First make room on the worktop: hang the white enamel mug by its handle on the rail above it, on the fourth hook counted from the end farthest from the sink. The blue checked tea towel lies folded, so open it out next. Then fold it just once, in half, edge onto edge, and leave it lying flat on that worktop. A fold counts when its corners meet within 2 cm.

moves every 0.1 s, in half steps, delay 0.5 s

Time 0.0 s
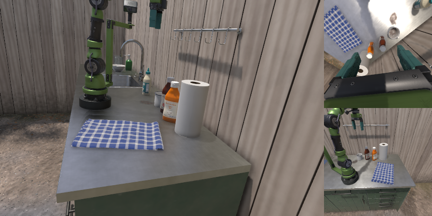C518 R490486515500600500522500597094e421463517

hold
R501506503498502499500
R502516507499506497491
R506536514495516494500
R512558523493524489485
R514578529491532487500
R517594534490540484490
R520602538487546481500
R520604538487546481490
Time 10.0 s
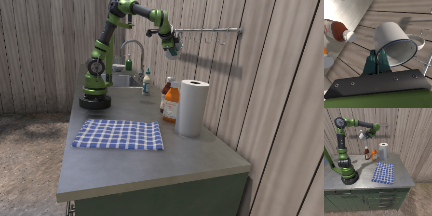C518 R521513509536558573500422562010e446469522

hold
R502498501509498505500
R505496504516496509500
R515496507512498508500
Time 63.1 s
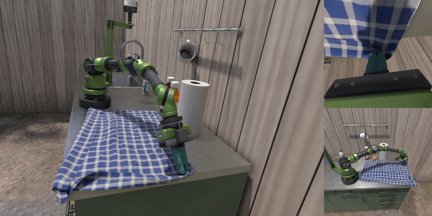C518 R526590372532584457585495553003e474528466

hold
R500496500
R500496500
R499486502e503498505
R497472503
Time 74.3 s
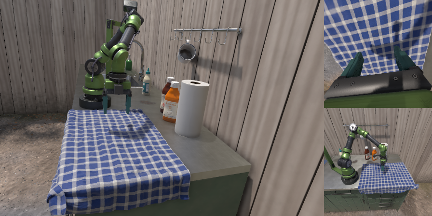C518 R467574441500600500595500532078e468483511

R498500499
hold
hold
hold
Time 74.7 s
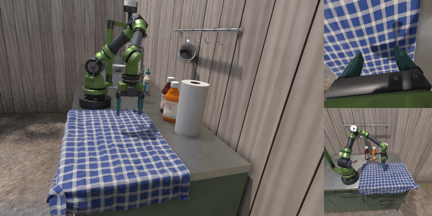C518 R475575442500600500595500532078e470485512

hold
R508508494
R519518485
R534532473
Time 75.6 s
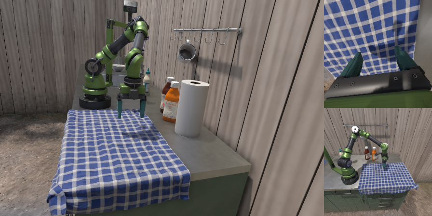C518 R479579439500600500595500532081e473488509

R508530494
R504522499
R510512503
R518504510
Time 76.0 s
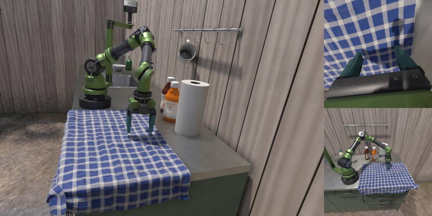C518 R489590431500600500595500532081e481500501

R529502515500498500497
R536502519
R538504520
R538504520500500500496
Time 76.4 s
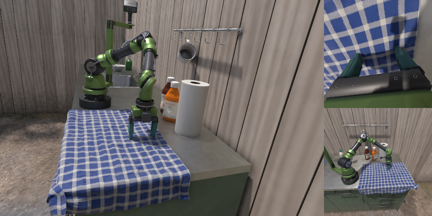C518 R491595430500600500595500532081e482503500

R533502516
R525500514502500501503
R514490509
R503474503500500500500
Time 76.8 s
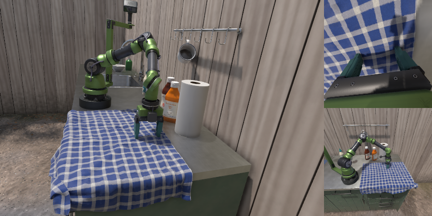C518 R497595433500600500594500533078e484504502

R494456498
R487444496500500500495e485474508
R464446489
R438454485500500500494
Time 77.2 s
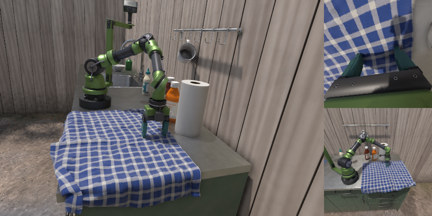C518 R503594436500600501594500533077e484505504

R412462479
R395466474500500500494
R389468474e465464479
R389468474500500500494
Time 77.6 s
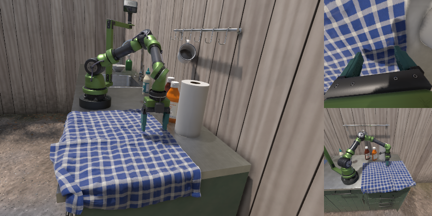C518 R499583435500600500594500533080e481499506

R391470475
R389470472499500502494
R389468472
R391468473502500501494e460480467
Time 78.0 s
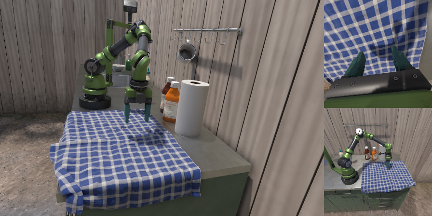C518 R477575430501600500594499533068e473489502

R400472478e464486468
R412476479499500502494e467488473
R436482484e477492480
R461488490500502500496
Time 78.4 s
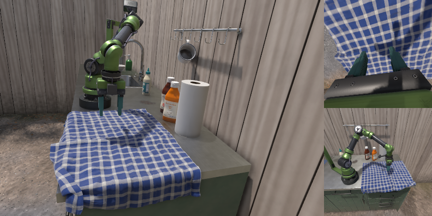C518 R450567423500600500594500533050e463482496

R483494495
hold
hold
hold
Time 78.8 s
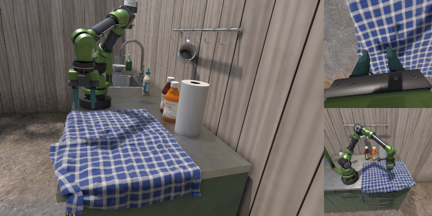C518 R434563420500600500594500533044e456479490

hold
R505504510500498500503
R514508523500496500508
R527512540500494500500
R539518558500494500510
R548522574500492500500e507484567
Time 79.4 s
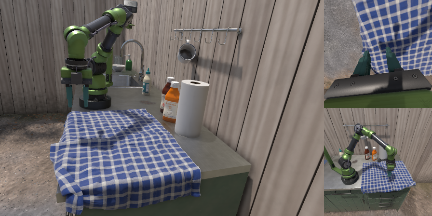C518 R432562419500600500595500532040e455479489

R554526584500490500508e504486575
R556528589500488500500e500486575
R556528589500488500508
R558528589502488501500
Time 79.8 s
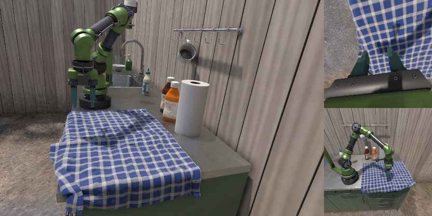C518 R438565428500600500593500536056e455477497

R558528589502490501507
R555530586500490500500e500504567
R553534585500490500500e504510562
R550540582502490501500e506512554
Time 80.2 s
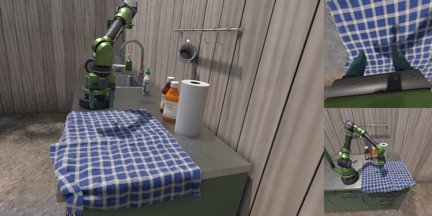C518 R451572449500600499589500545072e455474513

R549544578503492499500e509516545
R545546572501494498500
R539548564500494500500
R525542541
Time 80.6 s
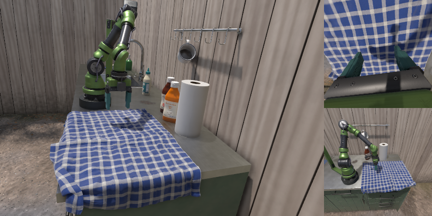C518 R462578465500600499586501551079e455474528

R511534518501498498500
R503526505
R501520503
R506512506502502501500
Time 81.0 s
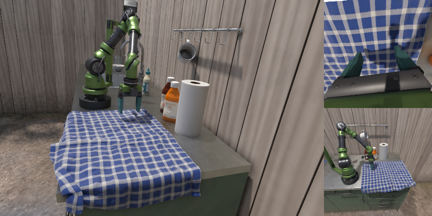C518 R472588481499600499583501555079e458478537

R512504510500504500500
R520502517500508500500
R525502522500510500500
R526502525500510500500
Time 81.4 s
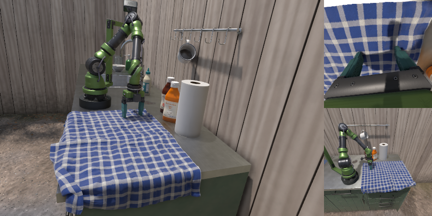C518 R473595484500600500583500556079e462481537

R524502524500510500500
R521502521500508500500
R516502515500506500500
R508492507e496504513
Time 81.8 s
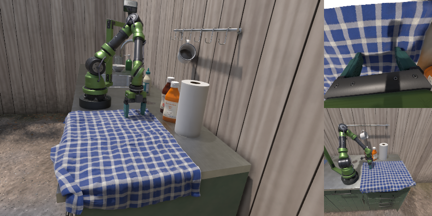C518 R477595487500600500586500552079e462482540

R502478501e486494510
R499460497e473482506
R495448490500502500497e466476502
R485450474e469476491
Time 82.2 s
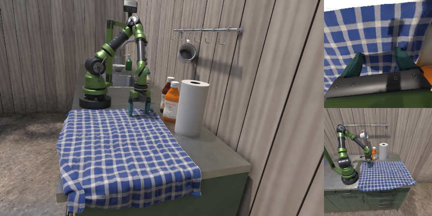C518 R481595491500600500589500546079e462484545

R473458458500502500500e480476477
R459466437500504500500e492478458
R448472419500504500494e501480444
R444476411500504500500
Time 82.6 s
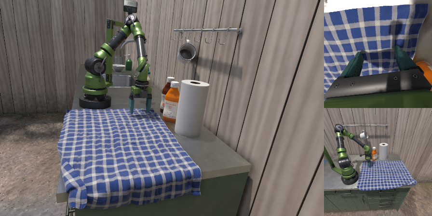C518 R481587490500600500589500545079e456481546

R442476411499504502494
R442476411499506502500
R442476409500506500494
R442476409500504500500
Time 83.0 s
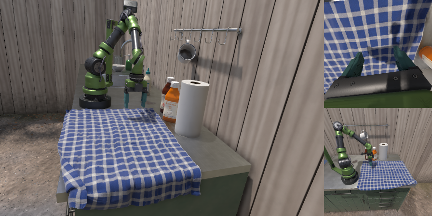C518 R472579477501600500590499543070e454476538

R442476411499504502494e508504433
R442476411497506501500e511510432
R442476411498506499494e507512429
R442476411500504500500
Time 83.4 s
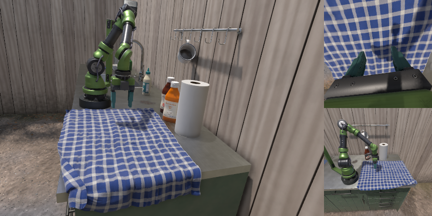C518 R460573458501600501592499540059e454473522

R442478411499504502495
R448480419497506501500
R454482431498504499500
R467486452
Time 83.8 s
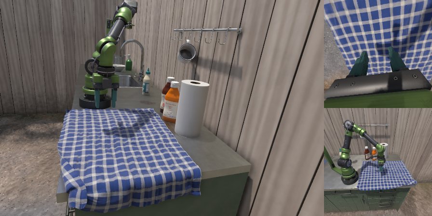C518 R447568438500600500593499536047e455474506

R480492471500502500500
hold
R499500497
R500500500
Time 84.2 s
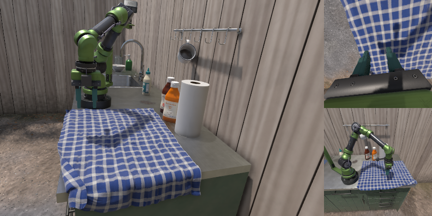C518 R435564421500600500594500534042e454478491

hold
R500502500
R499510497
R495522496
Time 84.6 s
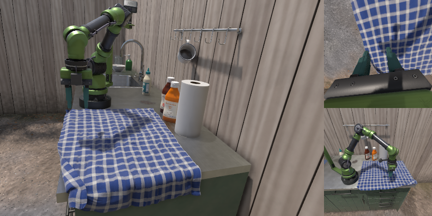C518 R433563417500600500594500533042e453479487

R490540497
R487558494e515524473
R482572490e516532463
R481578492e510534459
R483576493
R485568493
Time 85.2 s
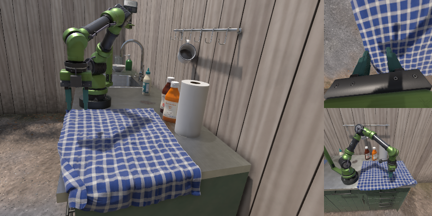C518 R432566416500600500594500533042e454481485

R491554495
R496540499
R498530499
R500522500
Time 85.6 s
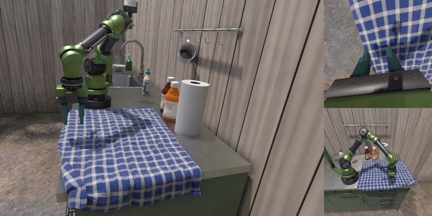C518 R428582415500600501594500533042e456488476

R500512500
R500504500500500500497
R500504500500500500494
hold
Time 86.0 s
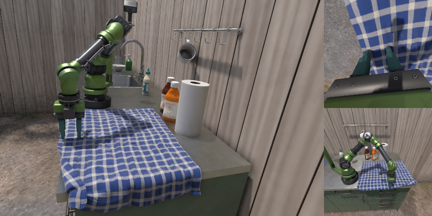C518 R427594414500600501595500533042e457493471

R500504500499500502494
R501504503499500502494
R503504503500500500494
hold
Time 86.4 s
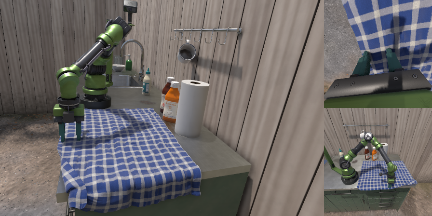C518 R427595414501600500594499533038e456493470

R504504501501500498494
hold
R503504503502500501494
hold
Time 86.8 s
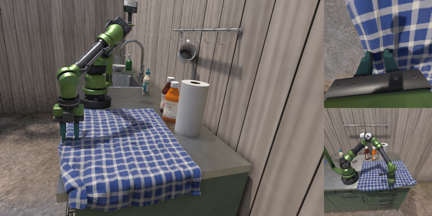C518 R426595414499600500594501533027e457493471

R502506501501500498494
R502506501501500498500
R501506503500500500496
hold
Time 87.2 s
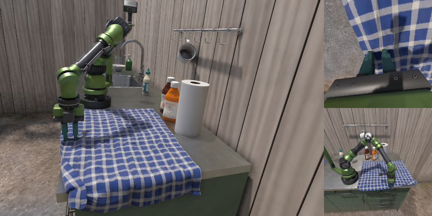C518 R426594414500600499595500533017e457493471

hold
hold
R501506503503500499497
hold
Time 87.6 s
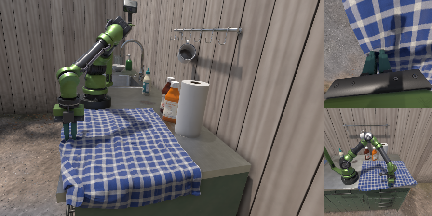C518 R426595414500600499595500533010e457493471

R501506503502500501497
R501506503500500500504
hold
hold
hold
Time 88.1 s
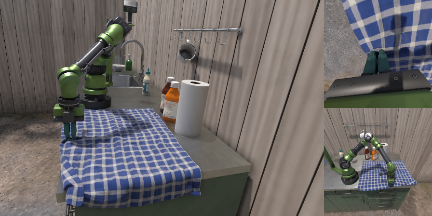C518 R426595414500600500595500532009e456493470

hold
hold
hold
R501504503
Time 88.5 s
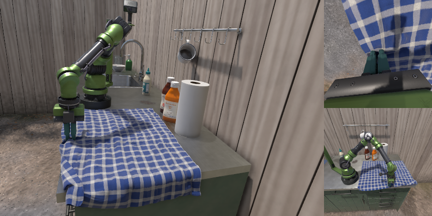C518 R427594414500600499595500532008e456493471

hold
R502502501
hold
hold
R502504501502500501504
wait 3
R503496503
R507484504
R511466504500500500504
R513448504e503478530
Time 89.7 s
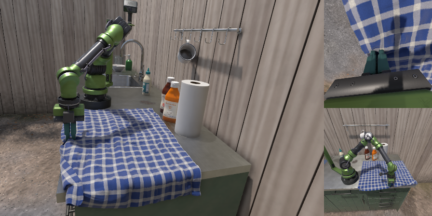C518 R427594414500600500595500532008e457493470

R515440505e504474535
R515444505e499476531
R511458504e497480524
R507474504e498488514
R504488501e500494508
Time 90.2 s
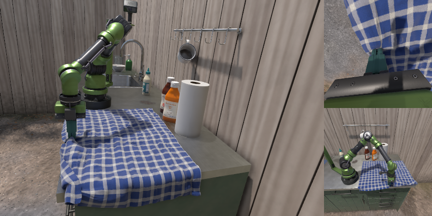C518 R429587415500600500595500532002e457489475

R502496501e499498502
hold
hold
hold
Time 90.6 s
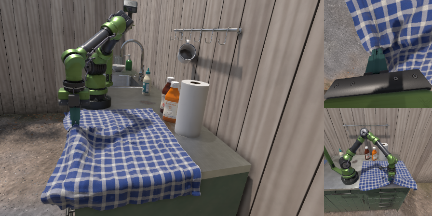C518 R431578415500600500595500532002e457485480

hold
hold
hold
hold
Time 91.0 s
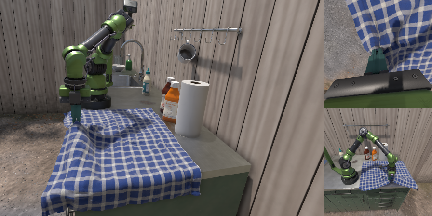C518 R431577416500600500595500532002e457485480

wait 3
R510492503
R525482508
R545468516
R566456523
R583450530e517482560
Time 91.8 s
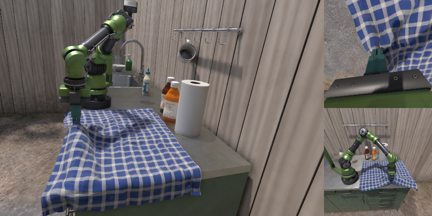C518 R431577416500600500595500532002e457485480

R592452533e519488560
R598458535e516492555
R598466536e516496549
R598482536e521504542
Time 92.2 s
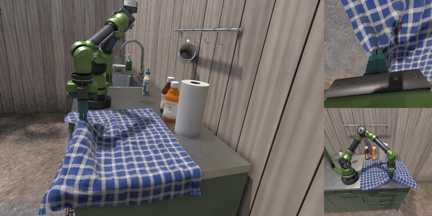C518 R443569420500600500595500532002e458482488

R600498535e527512535
R600518535e533522529
R598534535e538528524
R591548532e542536519
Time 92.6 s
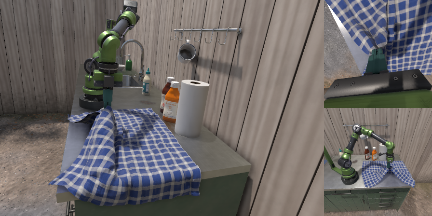C518 R462561426500600500595500532002e462480500

R585558530
R577572528
R568580523
R553578518
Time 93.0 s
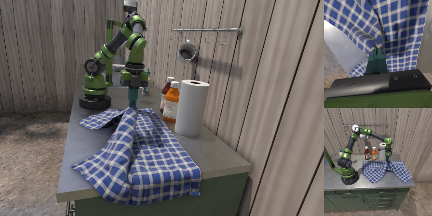C518 R486566435499600500595500532002e469485507

R538568514
R521550506e520532502
R510534503
R504516501
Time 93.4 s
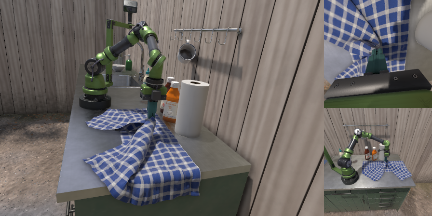C518 R501580440499600500595501532002e479495509

hold
R500500500
hold
R500500500500500500538
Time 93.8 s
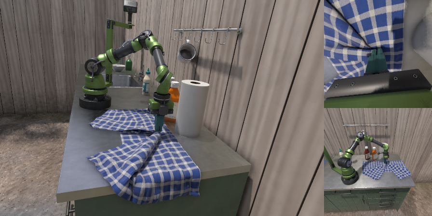C518 R506591442500600500595500532002e484502509

R500498500
hold
R500496500
R500496500
R500496500
R500496500
R498486499
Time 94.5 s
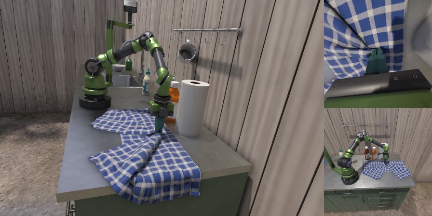C518 R506592442500600500595500532006e484502509

R496474499
R492452498
R488430498500498500500
R477422501500496500500
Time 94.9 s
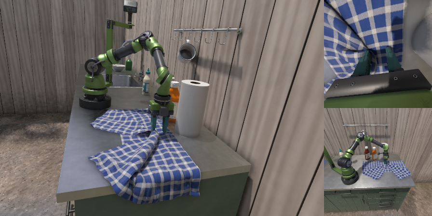C518 R506591442500600500595500532040e483502509

R462426507500494500500e465452518
R440434517500488500500e454446526
R419440525500484500500
R408444528500482500500
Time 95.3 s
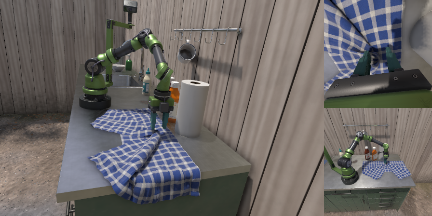C518 R505583442500600500595500532040e480496510

R403448529501480503500
R410452529501480503500e415446524
R421458526499482502500
R442470520499488502500
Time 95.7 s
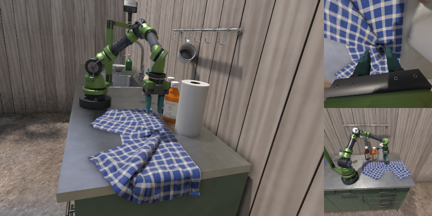C518 R492565445501600500591499540040e469483515

R463482512502492501500
R482492505
hold
hold
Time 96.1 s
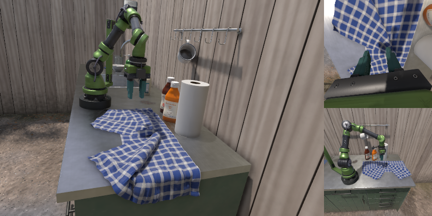C518 R475556450501600500586500552040e450471521

R500500500
hold
R494508498
R488518498
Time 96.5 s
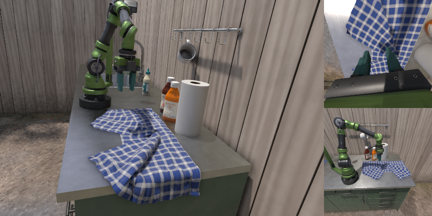C518 R468553453501600500583499556040e443468521

R474534496
R462550495
R454564492500498500500
R450570491
R448570492
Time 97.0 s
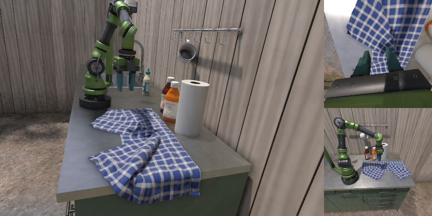C518 R467554452500600500583500556040e444468521

R446570492e528514463
R446572492
R448570492497498501500
R457560491
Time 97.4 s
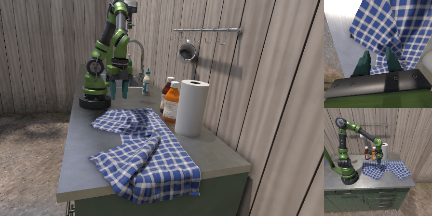C518 R457568451500600501582499557040e446469516

R466550489
R474540490500500500500
R480530490
R486522491
